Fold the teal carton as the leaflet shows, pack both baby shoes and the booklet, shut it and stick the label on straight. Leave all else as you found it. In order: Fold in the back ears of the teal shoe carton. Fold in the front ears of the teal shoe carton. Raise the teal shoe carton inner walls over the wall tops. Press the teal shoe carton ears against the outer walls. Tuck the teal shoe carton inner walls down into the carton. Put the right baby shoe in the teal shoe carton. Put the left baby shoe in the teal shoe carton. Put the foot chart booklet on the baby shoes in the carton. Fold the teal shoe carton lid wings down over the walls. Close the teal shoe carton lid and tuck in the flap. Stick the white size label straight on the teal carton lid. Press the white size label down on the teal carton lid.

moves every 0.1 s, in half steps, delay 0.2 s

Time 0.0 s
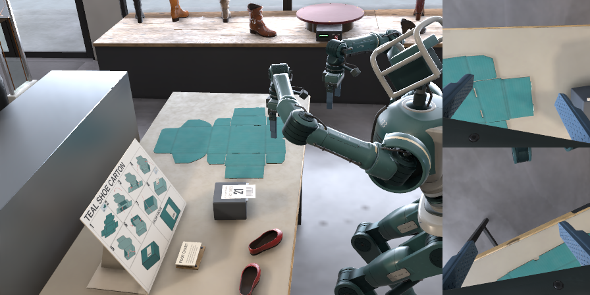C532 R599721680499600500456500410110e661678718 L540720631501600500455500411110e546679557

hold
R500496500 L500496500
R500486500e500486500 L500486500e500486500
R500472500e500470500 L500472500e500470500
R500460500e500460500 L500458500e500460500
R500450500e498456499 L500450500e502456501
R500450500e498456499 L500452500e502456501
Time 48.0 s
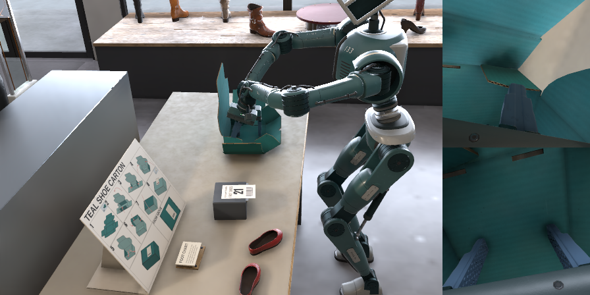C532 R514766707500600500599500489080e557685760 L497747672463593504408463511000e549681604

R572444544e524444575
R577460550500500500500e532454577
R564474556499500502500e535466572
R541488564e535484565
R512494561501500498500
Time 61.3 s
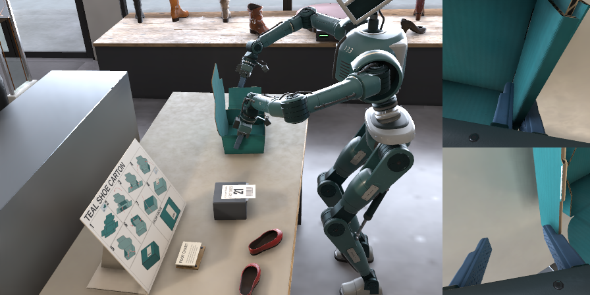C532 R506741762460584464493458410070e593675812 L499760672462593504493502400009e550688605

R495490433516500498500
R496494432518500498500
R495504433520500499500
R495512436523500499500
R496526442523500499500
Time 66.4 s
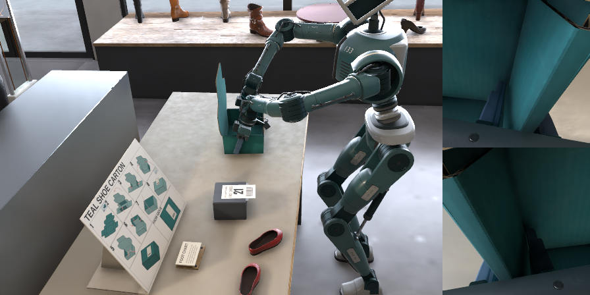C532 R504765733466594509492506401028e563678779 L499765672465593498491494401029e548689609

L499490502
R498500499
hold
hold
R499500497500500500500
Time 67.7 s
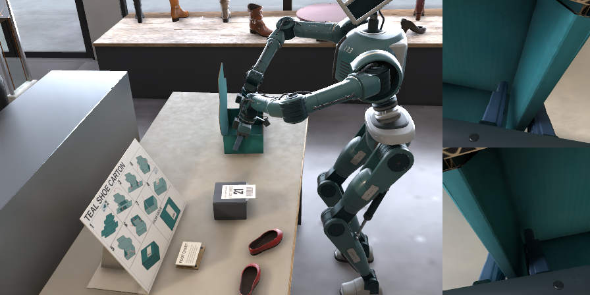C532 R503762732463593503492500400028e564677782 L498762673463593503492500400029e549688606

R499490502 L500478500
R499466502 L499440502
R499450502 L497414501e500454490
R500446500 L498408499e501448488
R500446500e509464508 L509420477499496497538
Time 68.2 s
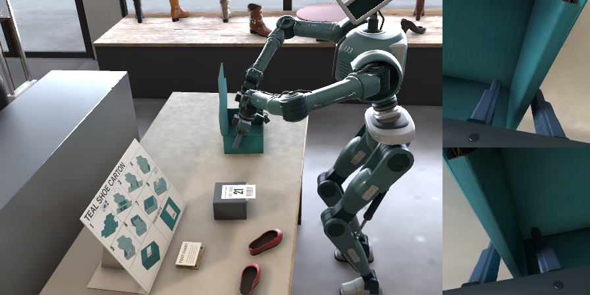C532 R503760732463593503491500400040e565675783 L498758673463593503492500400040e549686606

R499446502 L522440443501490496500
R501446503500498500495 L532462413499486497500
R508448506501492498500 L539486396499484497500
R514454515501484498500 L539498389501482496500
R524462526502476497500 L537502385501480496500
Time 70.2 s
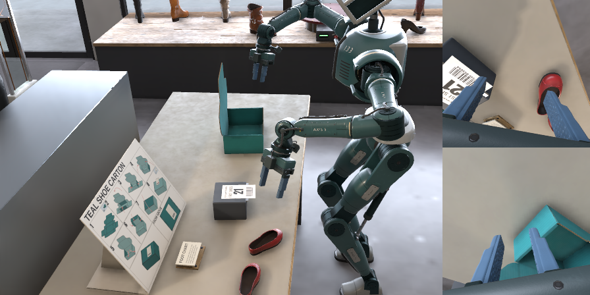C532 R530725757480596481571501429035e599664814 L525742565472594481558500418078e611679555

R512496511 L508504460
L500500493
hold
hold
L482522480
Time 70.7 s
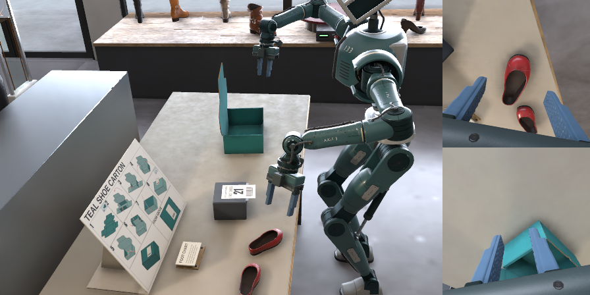C532 R536723762485597478582500443035e605666817 L528744547475594477568500426078e616679554

L464544461
L460554456500502500500
L464552461
L473550472
L484548482500502500496
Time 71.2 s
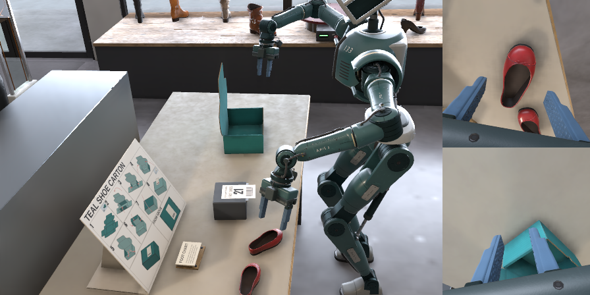C532 R536723762485597479582500443035e604666817 L521753539475594477567500426078e608680555

L489546488
L493542493500500500496
L497526498
hold
hold
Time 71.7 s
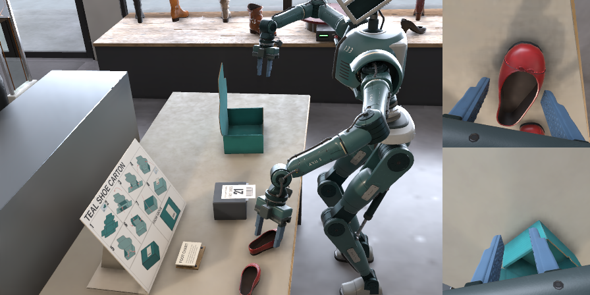C532 R536723762485597479582500443035e604666817 L517765535475594477567500426070e599682557

L500498500499500502496
hold
L500500500500500500496
hold
L499500502500500500496
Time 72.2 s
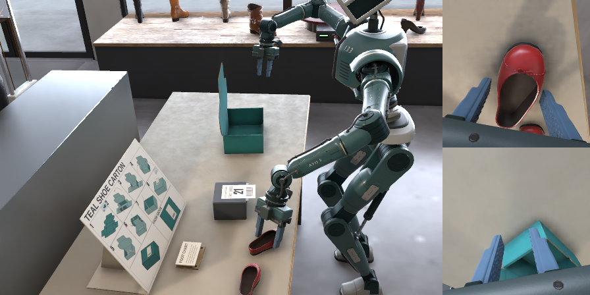C532 R536723762485597479582500443035e604666817 L517766535475594477567500426063e599683558

Le498492499
L500500500500500500496
hold
L500502500500500500496
L500500500
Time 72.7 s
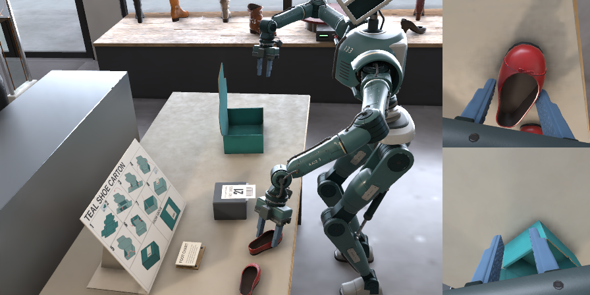C532 R536723762485597479582500443035e604666817 L517765535475594477567500426054e598682558

L500500500500500500496
hold
L500500500500500500496
hold
L500500500500500500505
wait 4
L501500498
hold
hold
hold
L500464500
L500426500
L498408503
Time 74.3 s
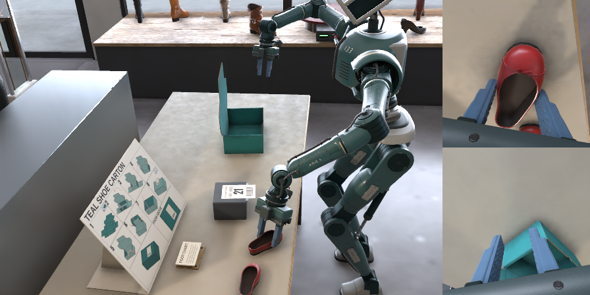C532 R536723762485597479582500443035e604666817 L517765534475594477567500426051e598682558

L497412512500502500500
L496420538501506498500
L494432566501512498500
L491458595500518500500
L488484613500522500500
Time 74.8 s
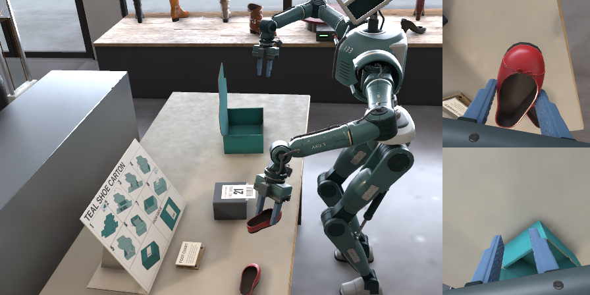C532 R536723762485597479582500443035e604666817 L517743539474594478565500424051e605679556

L488496620500522500500
L489498623502522501500
L490498624502522501500
Re500502500 L490498624501522498500e457490514
L489498623501524498500e447488517
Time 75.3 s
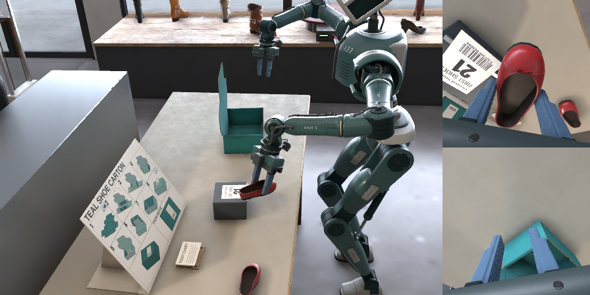C532 R536723762485597479582500443035e604666817 L514737569470594483549500413051e603679556

L487496622500524500500e445490521
L492498623502522501500e438494528
L489496623502522501500e434492533
L489498623500524500500e429492541
Re501494498 L492498623500522500500e425494546
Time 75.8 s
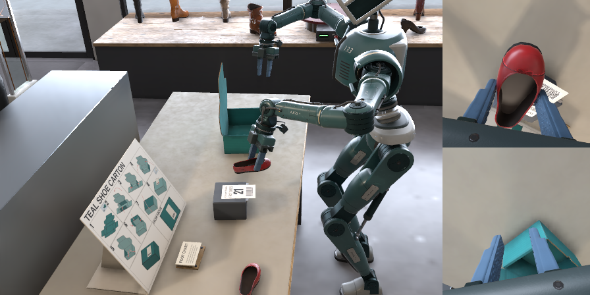C532 R536723762485597479582500443035e604666817 L512737603467594490529500404051e588676562

L493498621502520501500e431494552
L492498618502520501500
L492498615501518498500
L494500615501514498500
L498502610502510501500e442496574
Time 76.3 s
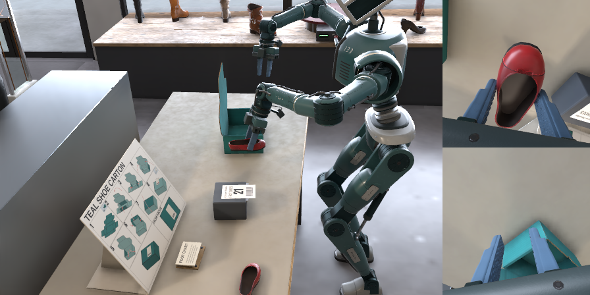C532 R536723762485597479582500443035e604666817 L510736637466594497509500400051e568674576

L500504607501508503500e448498576
L498502605500506500500e451498586
L498504605500506500500
L500502607502506501500
L500502607502506501500
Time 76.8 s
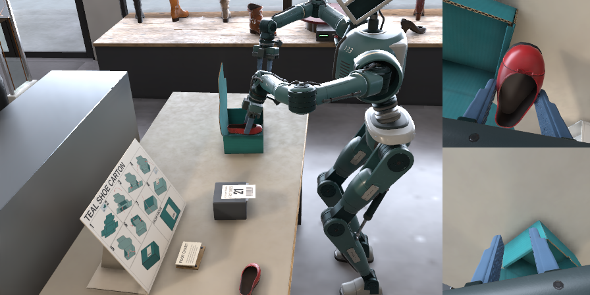C532 R536723762485597479582500443035e604666817 L510737668466594500499500400051e552674597

L500504607500506500500e475506597
L500504607500506500500e482504601
L500504607502506501500e490502600
L500506599
L500500560502502501500
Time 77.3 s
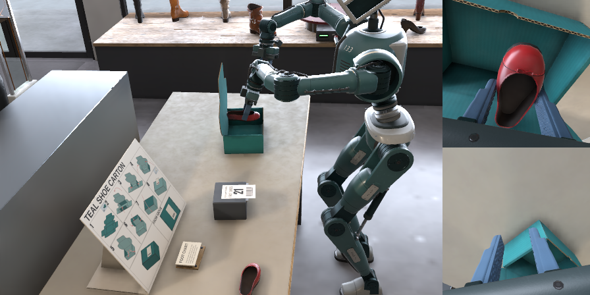C532 R536723762485597479582500443035e604664817 L510738697467594501494499400051e545676624

L499498519
hold
L499500497
L500506500
L501536498
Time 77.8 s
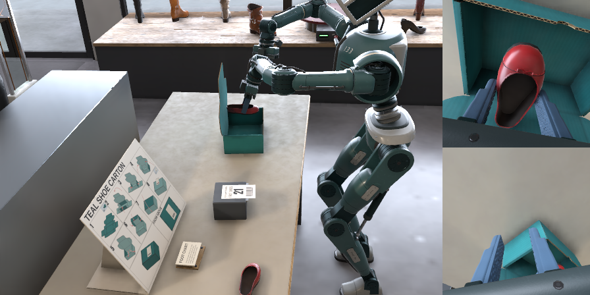C532 R536723762485597479582500443035e604665817 L510738711466594503492500400051e544677637

L501568498
L503584499500502500500
L503582499
L501566498e503528509
L501550498
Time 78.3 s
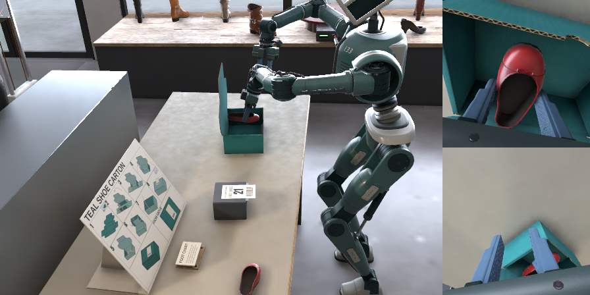C532 R536723762485597479582500443035e604665817 L510751711467594503492500400051e545684638

L500538500
L500532500500500500510
L500516500500500500508
hold
hold
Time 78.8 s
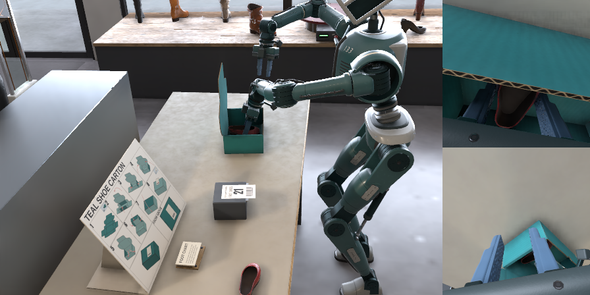C532 R536723762485597479582500443035e604665817 L510765711466594503491500400054e546691639

hold
hold
L500456500
L503412499
L504396498e493440486
L502402489500498500519
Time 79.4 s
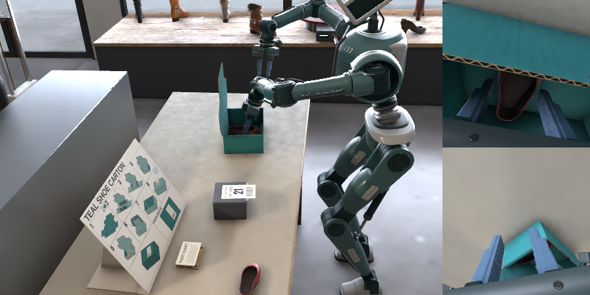C532 R536723762485597479582500443035e604665817 L510759711466594503491500400059e545690639

L500424454500494500500
L501452416500490500500
L498476392500488500500e509476402
R500500500 L498492382498486499500
L498498378498486499500
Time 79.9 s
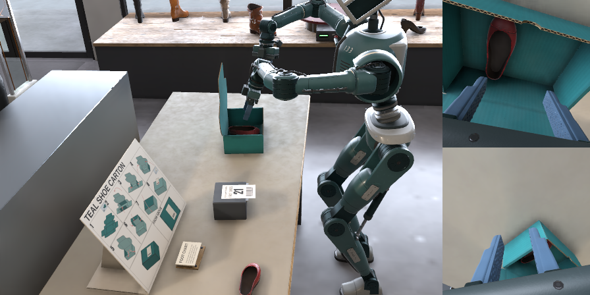C532 R536723762485597479582500443035e604665817 L511738698466594502496501400078e544677627

L498498378498486499500
L500498379498486499500e539496401
L500498379500486500500e546490408
L505500380500484500500
L509500380498482499500
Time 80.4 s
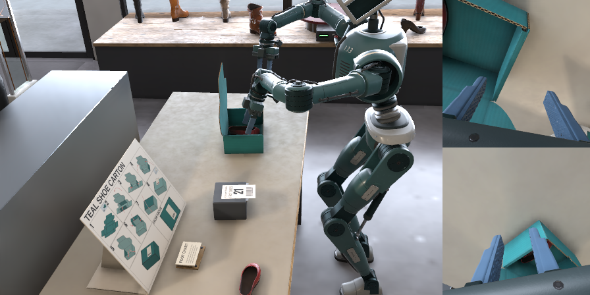C532 R536723762485597478582500443035e604665817 L510737665466594497509500400078e552675599

L516500380498476499500
L528506381498470499500
L537508385500466500500e571504435
L543508387500464500500e579502438
L547508389500462500500e583504443
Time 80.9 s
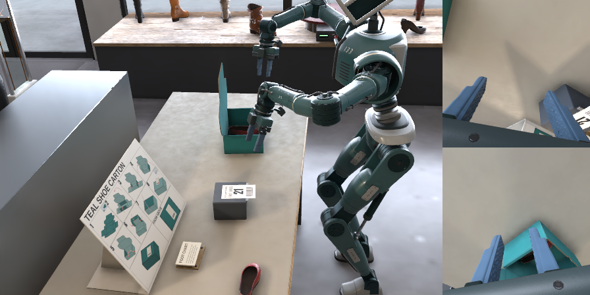C532 R536723762485597478582500443035e605666817 L515738631467594489531500405078e569675575

L548510390498460499500
L548510387498460499500
L548510387498462499500
L549508388500462500500
L548510390500462500500
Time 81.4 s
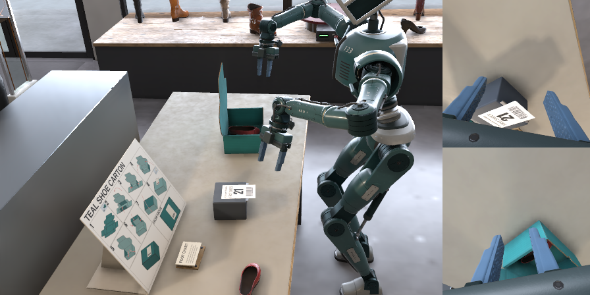C532 R536723762485597478582500443035e605665817 L527740600474594479564500423078e592677560

L548510390498460499500
L548510390498460499500
L548510390500462500500
L549508388500462500500
L549508388498462499500e555508504
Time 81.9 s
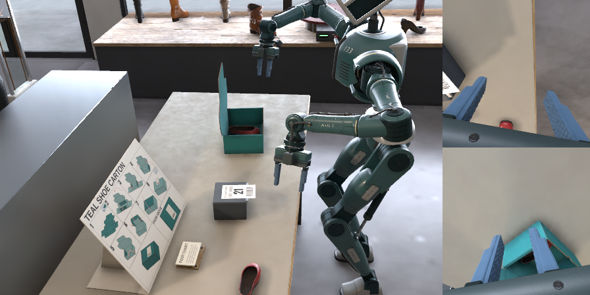C532 R536723762485597478582500443035e605665817 L541743569484594471587500451078e615680554

L547510399498464499500
L529506440500478500500
L509502480
hold
L499500502497500501500
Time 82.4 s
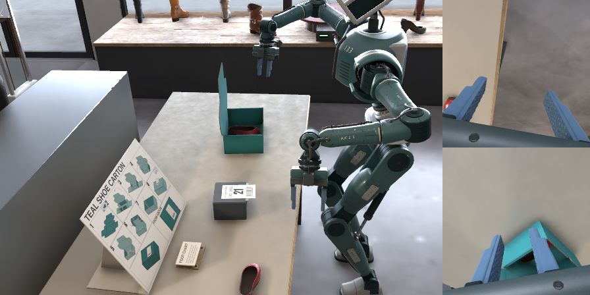C532 R536723762485597479582500443035e604665817 L551745546492594468597500478078e629681554

hold
hold
hold
B501503499
B504508498
B506514496
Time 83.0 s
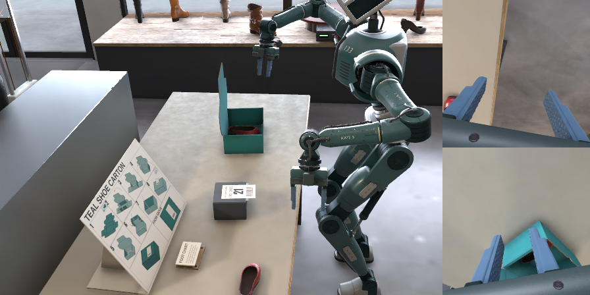C532 R536723762485597479582500443035e604665817 L551745546492594467598500478078e629681554

B509519494
B511523493
B513527492
B514530491
B515533490
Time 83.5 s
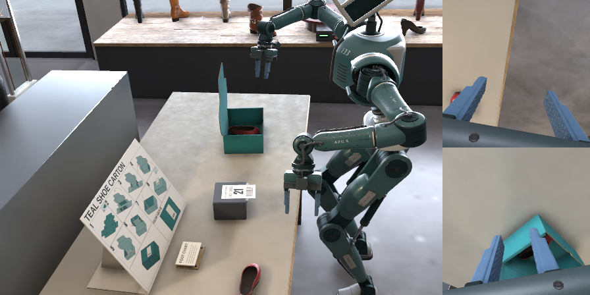C532 R533723756485597479581500441035e602665809 L544745539492594467597500476078e622681547

B516535489
B517535489
B517535489
B516534489
B515532490
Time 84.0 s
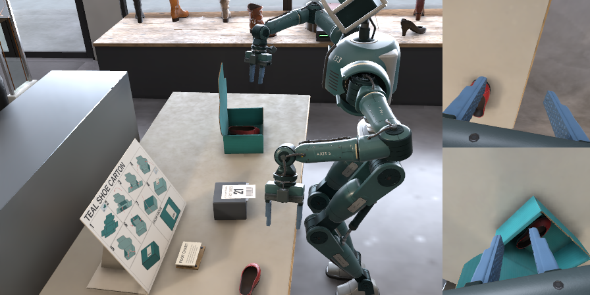C532 R525723743484597479579500438035e596665793 L528745526490594467596500472078e606681530

B513529491
B512526492
B510522493
B508517495
B506512497
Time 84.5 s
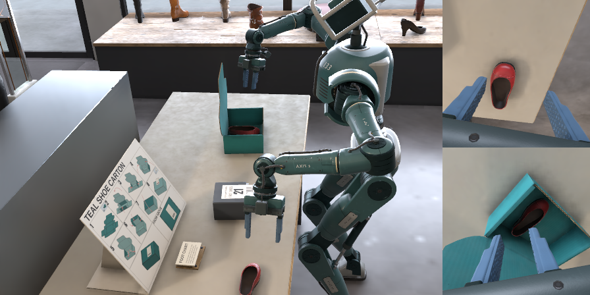C532 R517723731483597480576500435035e591665779 L512745514489594468595500469078e590681515

B503506498
hold
hold
hold
hold
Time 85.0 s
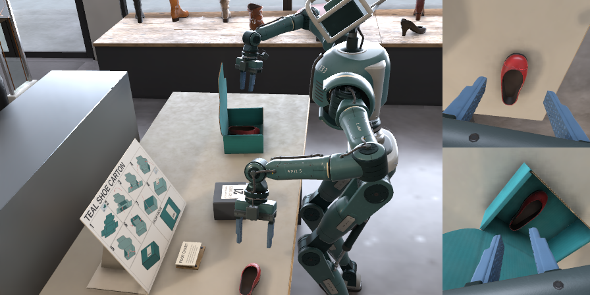C532 R514723727483597480575500434035e589665774 L507745510489594468595500468078e585681511

R517500521500498500500 L491522474
R536500546500496500500 L483542450500498500500
R542500555500494500500 L482550444
R542502553500494500500 L482550452500498500500
R542502553500494500500 L486548464
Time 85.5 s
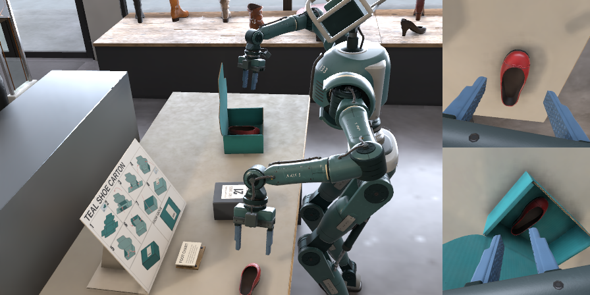C532 R518723732483597480576500435035e594667776 L505750505489594468595500468078e583681511

R542502553500494500500 L491546474500500500496
R542502553500494500500 L496544485
R542500553501494498500 L498540492500500500496
R542500553501494498500 L499524494
R538502550500496500500 L499508497500500500496
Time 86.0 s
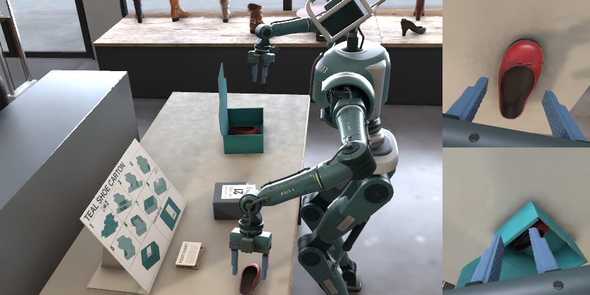C532 R530724747484596479580500440035e611674778 L501763496490594468595500469074e576680511

R523502530500498500500
R508500510 L500498500500500500496
L500500500
L500500500500500500496
hold
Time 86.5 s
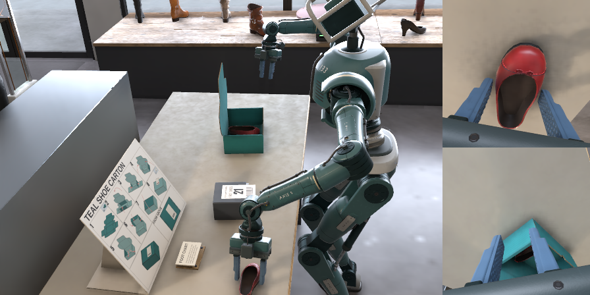C532 R538724757485597479582500443035e620678777 L501766495490594468595500469062e574680512

L500500500500500500496
hold
R500500500 L500500500500500500496
hold
L500500500500500500496
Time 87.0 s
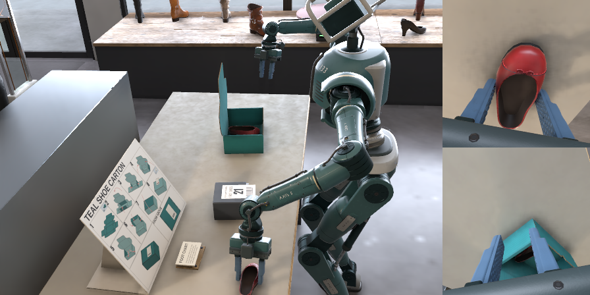C532 R538724757485597479582500443035e620677777 L501766495490594468595500469054e574680512

hold
L500500500500500500496
L500480500
L500444500500500500505
L501416503
L500408507
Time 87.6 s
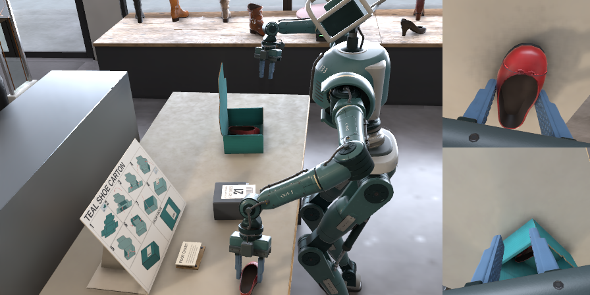C532 R538724757485597479582500443035e620678777 L501763495490594468595500469051e575680511

L499414526500506500500e524506500
L501426556500512500500e520510499
L502448586500518500500
L503474609500524500500
L504492622500528500500
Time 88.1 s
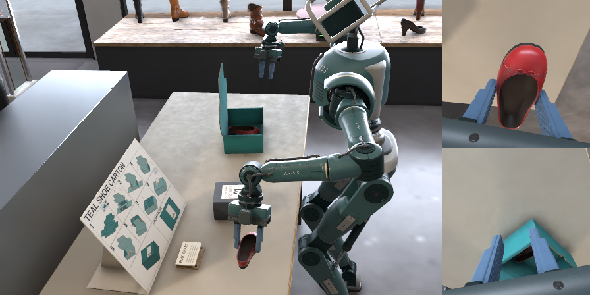C532 R538724757485597479582500443035e620677777 L502742502488594468594500465051e583681511

L505500627500528500500
L505500627501528498500
L505500627501528498500
L504500626503528499500
L504500626503528499500
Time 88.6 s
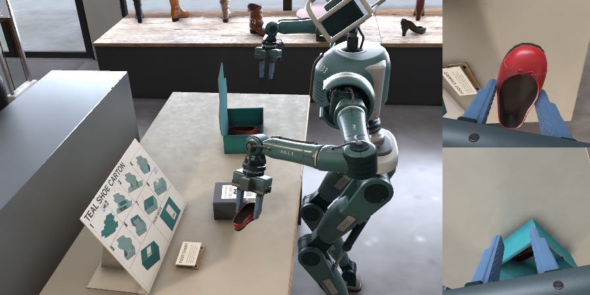C532 R538724757485597479582500443035e620678777 L504738537479594472580500440051e578680511

L503498628500528500500
Re502500501 L501498626500528500500e400488533
L498500627501528498500
L495498628503528499500
L503500628503528499500
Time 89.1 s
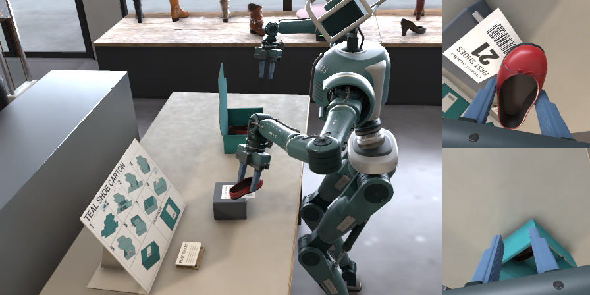C532 R538724757485597479582500443035e620678777 L505737572473594478562499421051e556678517

L511498626502528501500e399488584
L514498626502528501500
L512496624500530500500
L510498623501528498500
L509500625501528498500e437496614
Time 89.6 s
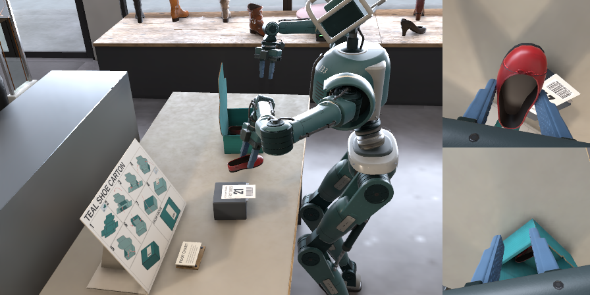C532 R538724757485597479582500443035e620678777 L507737608468594486538500408051e528675538

L505498624502528501500e450496613
L503500623502524501500e461498611
L502502618502522501500e473504607
Re500498500 L500502614502520501500e482504604
L498502613500516500500e490504600
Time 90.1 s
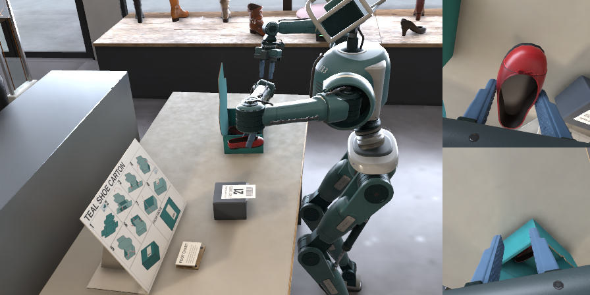C532 R538724757485597479582500443035e620678777 L509737638466594494516499401051e511674569

Re500494500 L497504611500514500500e497506600
L495506610502514501500e506510598
L494504608502512501500e512508596
L494506608502512501500e517512589
L493504609503514499500e526510590
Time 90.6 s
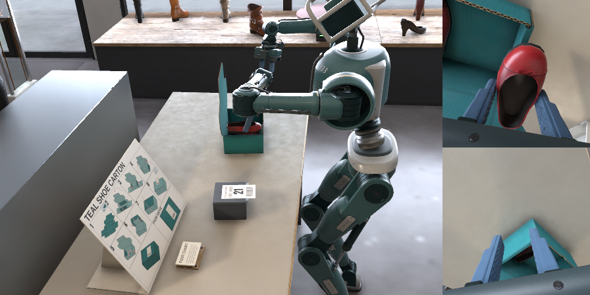C532 R538723757485597479582500443035e620677777 L509738670466594499501499400051e509676598

L496504584502510501500e523506569
L499502538
L495500507502502501500
hold
L498500499
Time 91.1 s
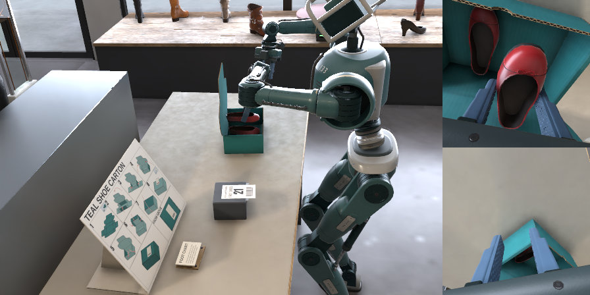C532 R538724757485597479582500443035e620678777 L509739693466594502492500400051e515678618

L500518500
L498552499
L498578499
L498582499
L498572499e507536507
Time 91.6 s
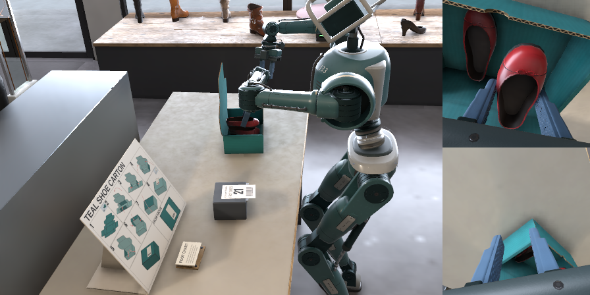C532 R538724757485597479582500443035e620678777 L509744693466594503492500400051e515681618

L500556500e507526507
L500542500e505520503
L500534500
L500524500500500500510
L500510500500502500508
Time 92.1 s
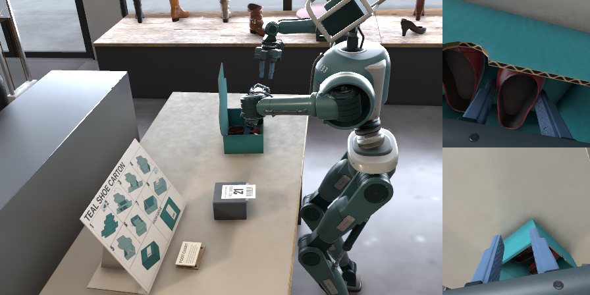C532 R538724757485597479582500443035e620677777 L508762693466594503492500400051e517690620

hold
hold
hold
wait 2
L503456499
L503412499500498500500
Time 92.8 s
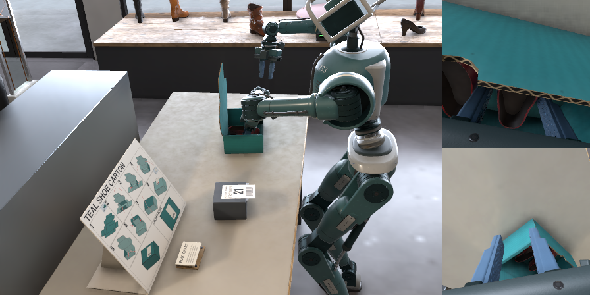C532 R538724757485597479582500443035e620677777 L508765693466594503491500400059e517692620

R500500500 L504396498e490442490
Re500500500 L503402488499498497523e488442485
L503426453499494494500e480454455
L501452416500488493500
L498474392501484491500
